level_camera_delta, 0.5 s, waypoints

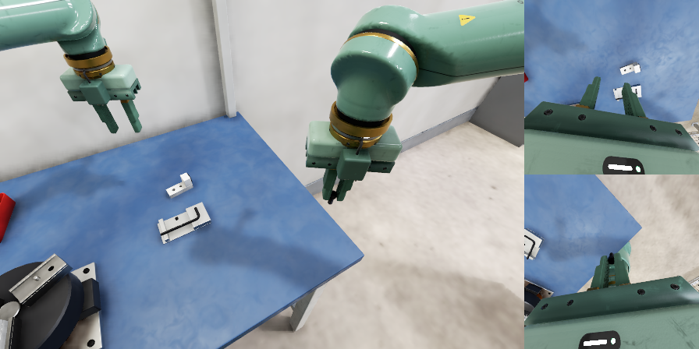R 117 310 248, 0 100 0, 99 0 -11, 11. L -292 309 426, 0 100 0, 100 0 5, 39. Base. Camera 510, 0 73 68, 100 0 0

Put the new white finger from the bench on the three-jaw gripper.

R500500500500500500489 L552574503500563500500
